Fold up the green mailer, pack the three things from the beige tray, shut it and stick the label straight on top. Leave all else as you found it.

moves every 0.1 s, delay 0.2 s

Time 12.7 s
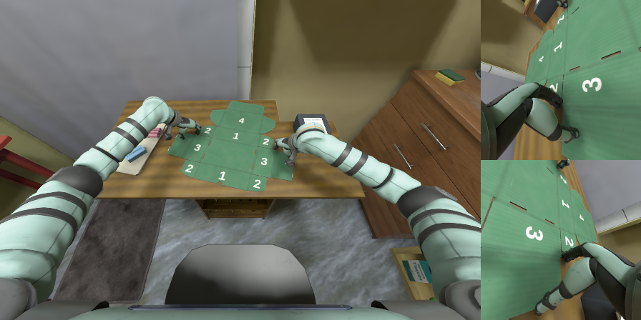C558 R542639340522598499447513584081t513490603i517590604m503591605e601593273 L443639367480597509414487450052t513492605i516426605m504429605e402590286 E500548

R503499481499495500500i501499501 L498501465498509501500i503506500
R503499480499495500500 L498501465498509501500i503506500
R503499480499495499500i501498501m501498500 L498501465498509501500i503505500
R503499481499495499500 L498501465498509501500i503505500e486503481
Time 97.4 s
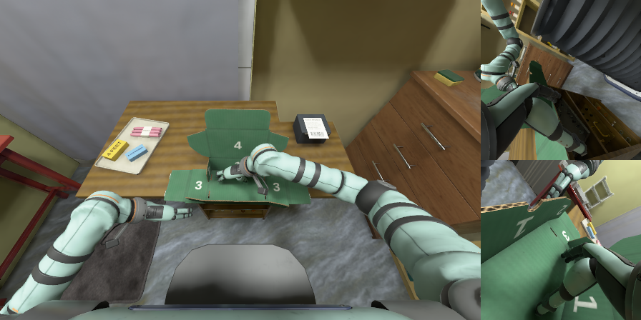C557 R490641315499599516400498507081t512489603i518590604m503589605e582601283 L443638285502596528400502501081t513511603i518410604m503411605e387609212 E500548

hold
Rt502502500m501502501
hold
Rt502502501
Rm502502501
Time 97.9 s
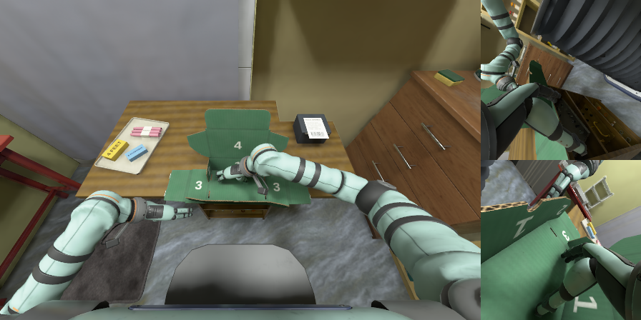C558 R490640315499599516400498507081t512488603i518589604m503589605e582601282 L444638285502596528400502501081t513511603i518410604m503411605e387609212 E500548

Rt503503501
hold
Ri500498500m501503501
Ri500497501
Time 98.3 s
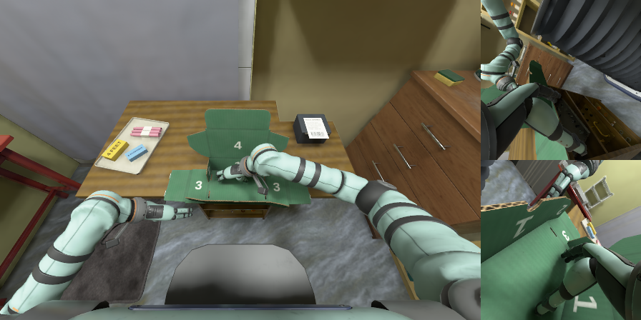C558 R490640315499599516400498507081t512489603i518589604m503589605e582601282 L444638285502596528400502501081t513511603i518410604m503411605e387609212 E500548

Rt503504501i500496501
Ri500495501m501503501
Rt503504501i500495501
Rt503505501i500493502
hold
Rt503505501i500492502
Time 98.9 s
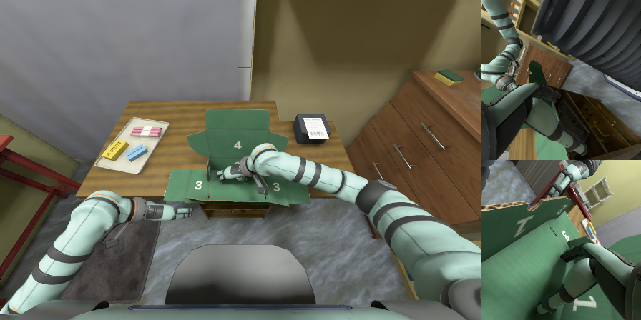C558 R491640315499599516400498507081t513489603i518586604m503590605e582601282 L443638285502596528400502501081t513511603i518410604m503411605e387609212 E500548

hold
Rt503504500i500491502
Ri500490502
hold
Rt504504501i500489502
Rt503504501
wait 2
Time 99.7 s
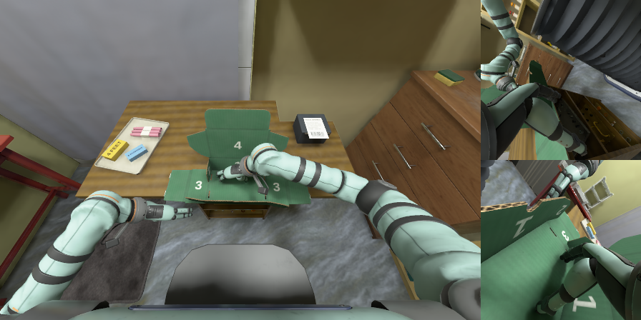C558 R490640315499599516400497507081t513490602i517584605m504590606e582601282 L443638285502596528400502501081t513511603i518410604m503411605e387609212 E500548

Rm501500499
hold
Rm499499500
Rm499498500
hold
hold
hold
Ri501490502
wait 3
Ri502490502
hold
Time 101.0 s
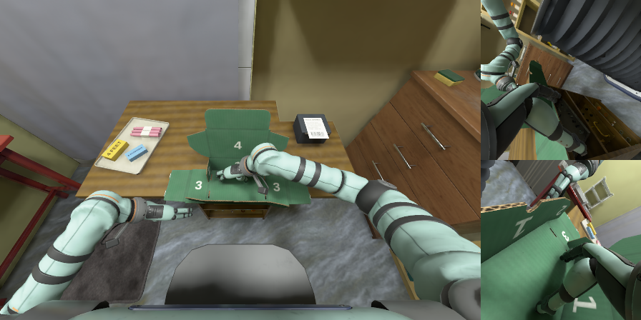C558 R490640315499599516400497507081t513490603i517584606m504590605e582601283 L444638285502596528400502501081t513511603i518410604m503411605e387609212 E500548

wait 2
L499500510498501500500
L499501521497501500500
Rt502504501 L500500524497501500500
L502498523497502500500
Rt502504500 L505494523497502500500e499501532
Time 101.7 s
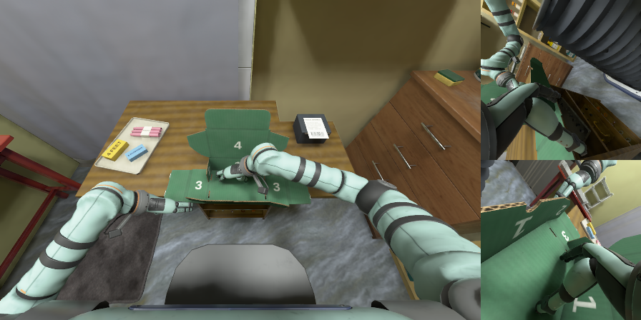C558 R490640315499599516400497507081t513490603i517584606m504590605e582601283 L443639291502597525400502502081t513511603i518410604m503411605e386609219 E500548

L505492521498501500500e501501530
L504493512499500500500e500500518
Rt501504501 L501497504
Ri502491502 Lm499499500
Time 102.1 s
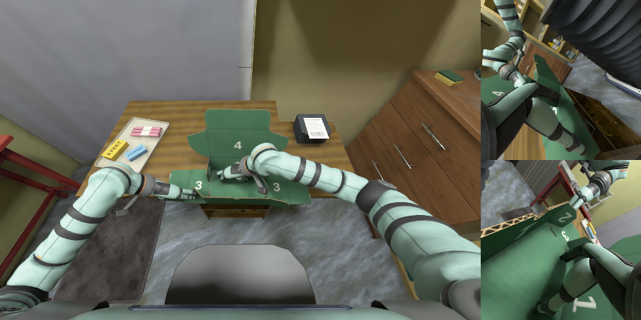C558 R490640315499599516400497507081t513490602i517583606m504590605e582600282 L445637299503598521400502504081t513511603i518410604m504411605e385609232 E500548

hold
Lm499498500
Ri502492501 L501499500
Rt501503500
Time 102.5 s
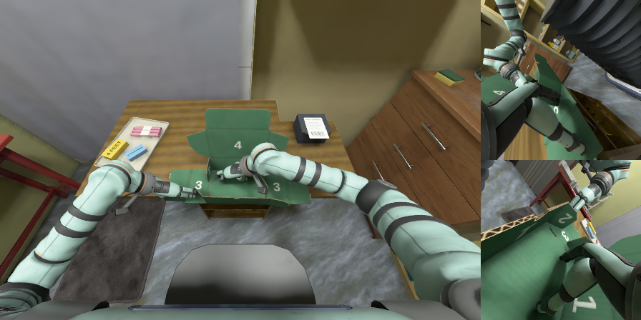C558 R490640315499599516400497508081t513491602i517583606m504590605e582601282 L445636300503598521400502504081t513511603i518410604m504411605e385609234 E500548

Ri502493501
hold
hold
Ri502492502
Ri501491502
Rt500503501
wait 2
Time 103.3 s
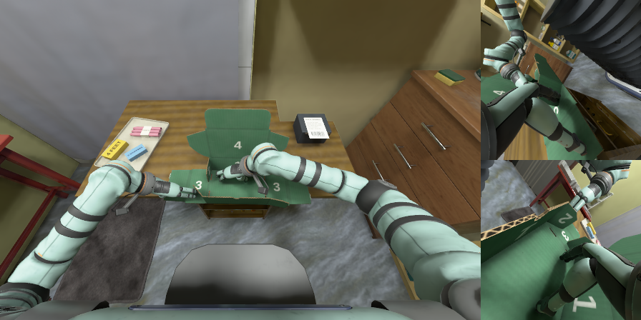C558 R490640315499599516400497507081t513490602i517583606m504590605e582601282 L445636300503598521400502504081t513511603i518410604m503410605e385609234 E500548

Ri502492501
hold
hold
hold
Ri502491502
Ri502490502
Rt500503500
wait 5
Lm500498499
hold
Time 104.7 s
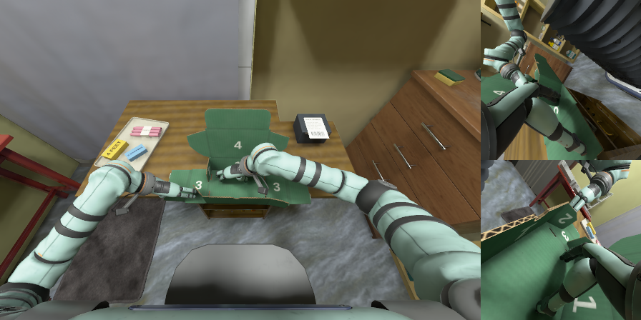C558 R490640315498599516400497508081t513490602i517583606m504590605e582601282 L445636300503598521400502504081t513511603i518410604m504410605e385609234 E500548

hold
hold
hold
Lm500499500
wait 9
Lm499499500
hold
hold
hold
hold
hold
Lm499500500
hold
hold
Lm500500499
hold
hold
Lm500499500
hold
Lm500499501
hold
hold
hold
hold
L510494508494500500500
L520490516488500499500m499499499
L525495516486501498500m499499499
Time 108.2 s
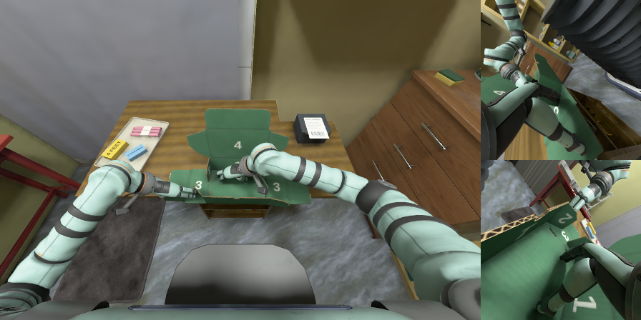C558 R490640315499599516400497508081t513491602i517583606m504590605e582601282 L445636300503598521400502504081t513511603i518410604m504410606e385609234 E500548

L529501510487501498500
L530503501493500499500e517508519
L528504492e517512504
L524504483500500499500e512511495
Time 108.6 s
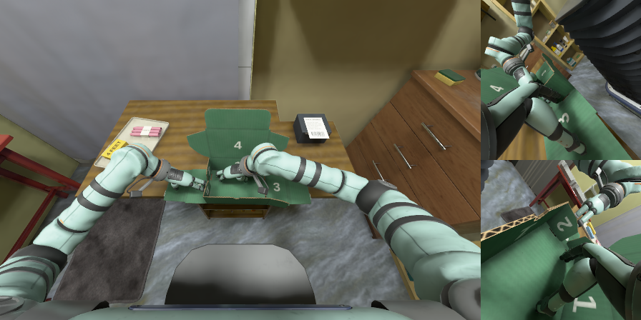C558 R490640315498599516400497508081t513490602i518583606m504590605e582601282 L456635305505600502400505505081t513511603i518410604m503411605e388607252 E500548

L519504479e508510490
L511502486
hold
Rt501503501
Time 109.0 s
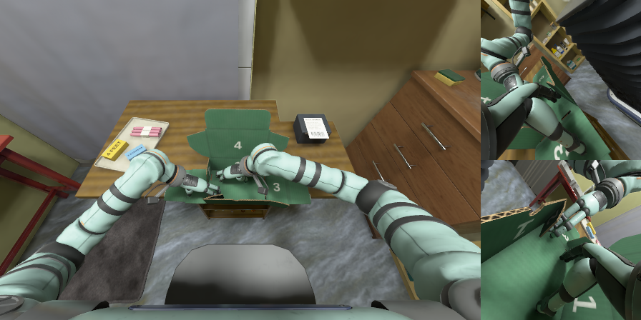C558 R490640315499599516400497508081t513491602i518583606m504590605e582601282 L466637298505600500400505504081t513511603i517412605m503410605e394612251 E500548

Li501498499
hold
Rt501503500
Li502498499
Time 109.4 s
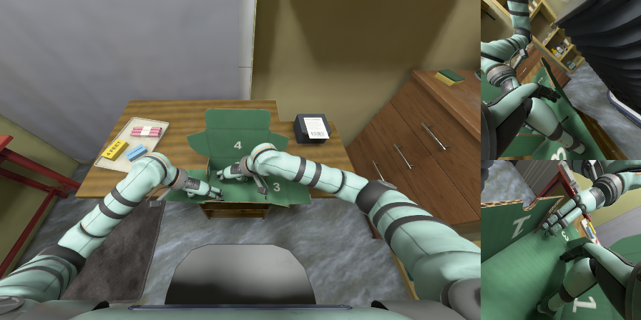C558 R490640315499599516400497508081t513490602i518583606m504590605e582601282 L467637297506600500400506504081t513511603i517412604m503410605e394612250 E500548

hold
hold
hold
Rt501504501
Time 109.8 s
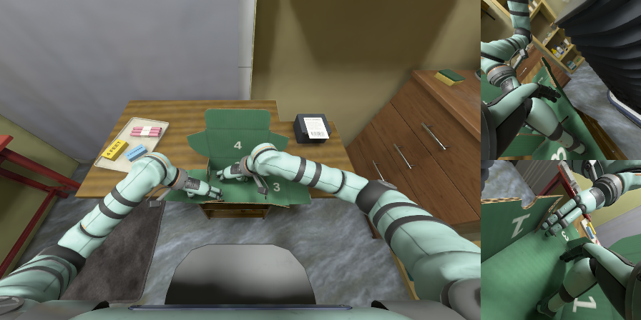C558 R490640315498599516400497508081t513490602i518583606m504590605e582601282 L467637297506600500400506504081t513511603i518411604m503410605e394612250 E500548

hold
Li501500500
L499498502i500502500
L491495511i500504501
R502507499 L481492519i500505502
R501501499 L473491517i500505502
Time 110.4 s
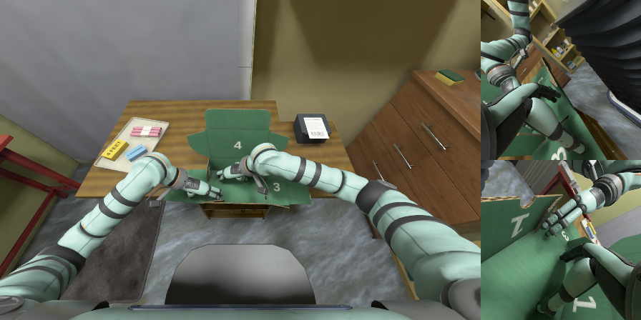C558 R490640315499599516400497508081t513491602i518584606m504590605e582601282 L467637298506600500400506504081t513511603i518411604m503410605e394612250 E500548

R503494500 L469493513499500500500i500498500
R511491501500502499500t500500501 L470499518496499498500i500496499e493491504
R521492502501503499500t499497501i500501500 L475504528493498496500i500495499
R530497501t499496501i499512498 L487505537492498495500
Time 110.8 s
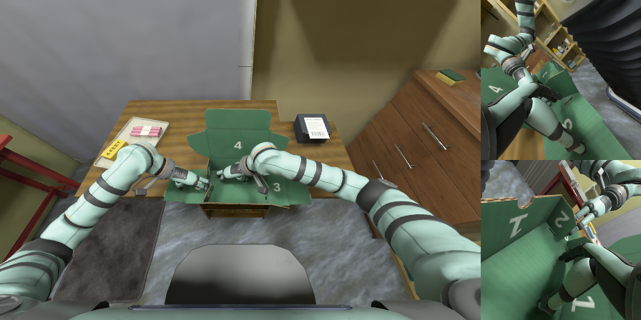C558 R491639314500599515400498507077t514494603i519577607m504590605e583600282 L456634304506600499400506504081t513511603i518416605m503410605e388606252 E500548

R534502500500501500500i499513497 L497504543492499495500
R524506499i499509498 L503503546492499495500
R510507499i499504499 L505501544492498496500
R503505499 L504499527
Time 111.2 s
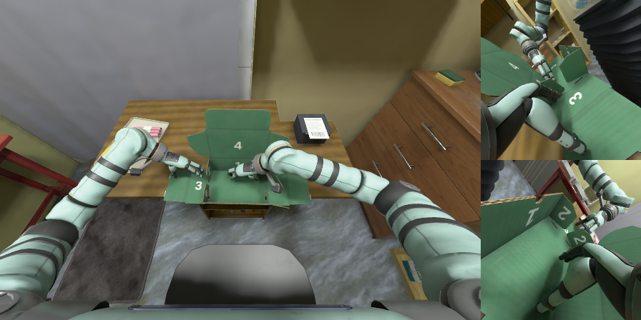C558 R503638315501599516401499511081t513490603i519585606m504590605e592597278 L450636321514598487401514501081t513511603i518410604m503410605e391603263 E500548

L502499508499499500500
hold
Rt500499500 L501499498501500500500
hold
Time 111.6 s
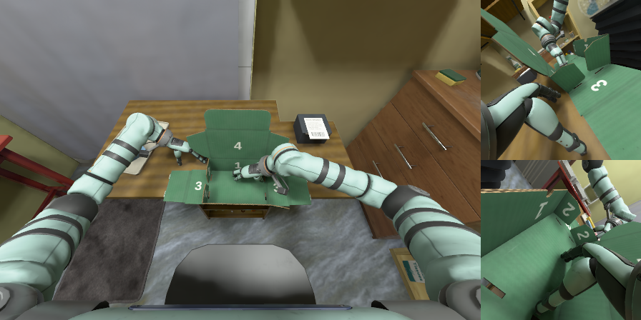C558 R505640315500599516401499511081t513490603i518588605m504590605e594597276 L451637333518596479402518498081t513511603i518411604m503410605e398600274 E500548

Ri500502499 L503498500499501500500
R500503499m500499500 L514495503495503499500
R500506499i501502499 L525492505492504497500
R500506500 L520492500494503498500
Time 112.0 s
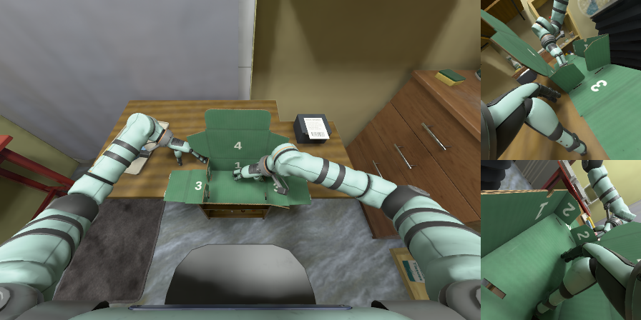C558 R505640315500599516401499511081t512490603i517588605m503590605e594597277 L452637333519596479402519498081t513511603i518411604m503410605e399600275 E500548

R501506500i501503499 L509493494
L503494491
Ri501503499m501499502 L502495491
Ri501503499 L502497496
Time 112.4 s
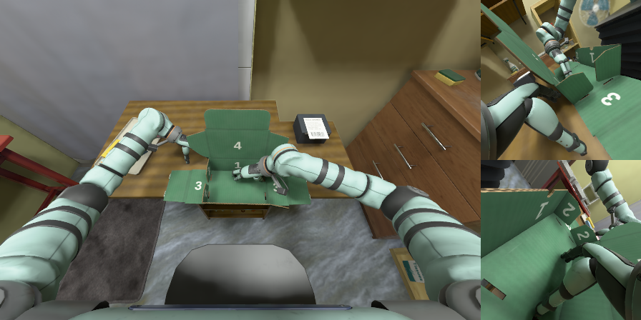C558 R505640316500599516401498511081t512489603i517588605m503590604e594598277 L459634333520594471402521501081t513511603i518411604m503410605e403598280 E500548

Rt502501501 L500499501
L499500503
Ri500499500 L499500503
L499499503
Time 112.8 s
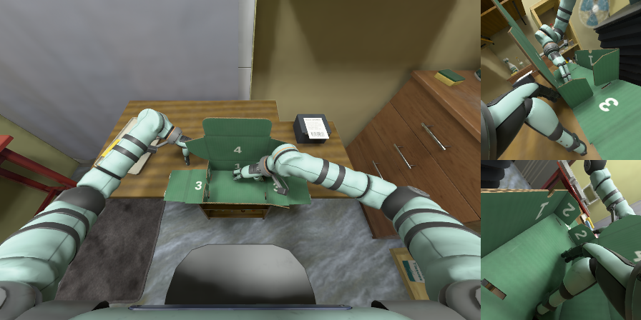C558 R505640316499599517401497511081t512489603i518591604m503590605e594598277 L459633331520594471402521501081t513511603i518411604m503410605e402599280 E500548

L496500503501500500500
Rt502502501i500499501 L482504504505499500500e496505493
L468508500510497499500e487508482
L471506479512497499500e475513462
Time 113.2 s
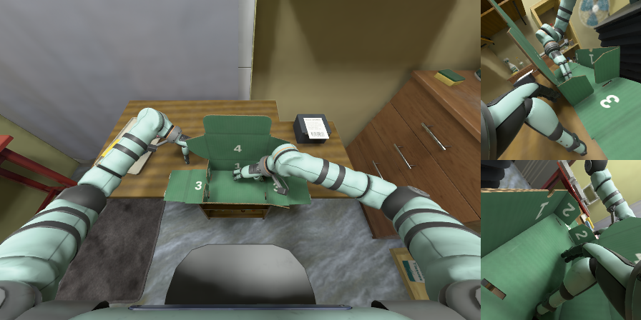C558 R505640316499599517401497511081t512489603i518590604m503590605e594598277 L459633332520594471402521501081t513511603i518411604m503410605e402598280 E500548

Rm501499501 L481502457512497500500e471517445
Rt502502501 L490499448512497500500
Ri499500500 L497498447512498499500
L502497448511498499500
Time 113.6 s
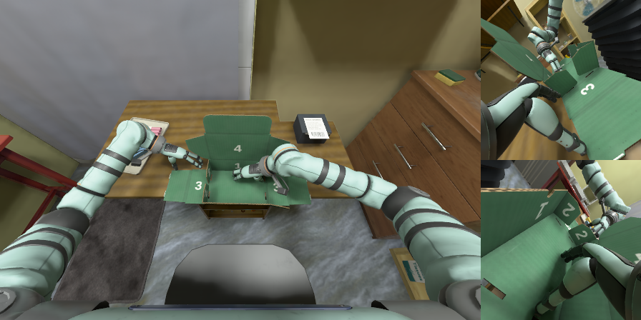C558 R505640316499599517401497511081t513489603i518589604m503590605e594598276 L447636324522597489402522500081t513511603i518411604m503410605e393604264 E500548

L505496449511498499500e497511438
Rt502503501i500499500 L507496447511498499500e505511434
L511496448511498499500
L522497459511498499500
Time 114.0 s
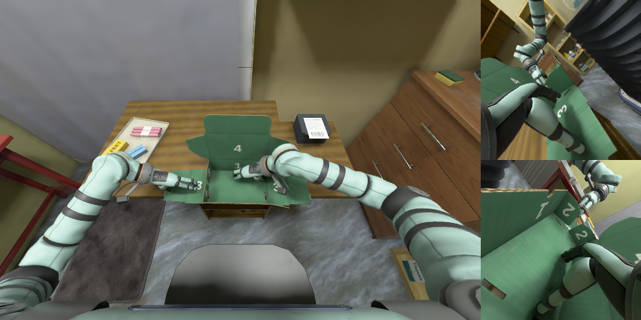C558 R505640316499599517401497511081t513489603i517590604m503590605e594598277 L447635302522597508403523500081t513511603i518411604m503410605e387610236 E500548

Rm502499501 L531499475510498498500
Rt503503501 L523497494504499498500
L510494508498500498500e503506514
L504494515496501498500e497503524
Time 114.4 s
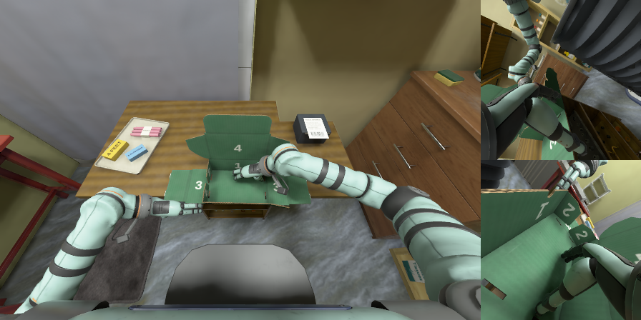C557 R505640316499599517401498511081t512489603i518589604m503590605e594598277 L455634285523594526403524500081t513511603i518411604m503410605e394614213 E500548

L503494514496502498500e495501524
L501495508497501498500
Rt502504501 L500498502
L497502495
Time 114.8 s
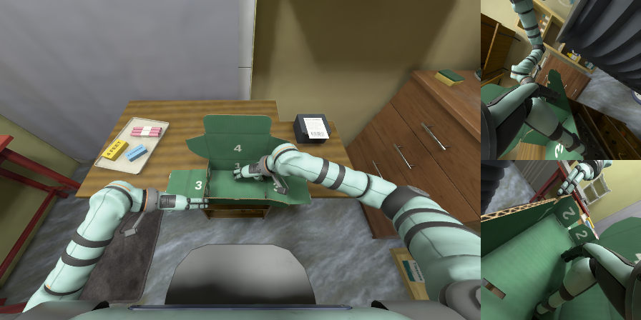C558 R505640316499599517401498511081t513489603i518589604m504590605e594598277 L458632290526594522404527501081t513511603i518411604m503410605e394615220 E500548

L494504490
L495502492
hold
Rt503505501i500499500
